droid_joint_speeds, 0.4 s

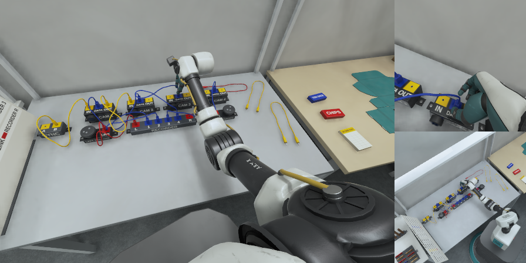R joints 46 10 70 16 -73 20, 683 -278 887, 9 33 -94, 96 -28 0, 17, tips 15 25 124, 15 69 125, 6 44 74, -10 40 66, -21 39 59. Torso joints 311. Base. Head -29 50. Camera 90 -41 1403, 52 -31 -80, -48 -88 3

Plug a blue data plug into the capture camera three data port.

[-0.25, -0.12, 0.58, -0.14, -0.30, 0.14, 0.83, 0.000, 0.000, 0.000, 0.000, 0.000, 0.000, 0.000, 0.001, 0.003, 0.000, 0.000, 0.000, 0.000, 0.000, 0.000, 0.000, 0.000, 0.000, 0.000, 0.00, 0.00]
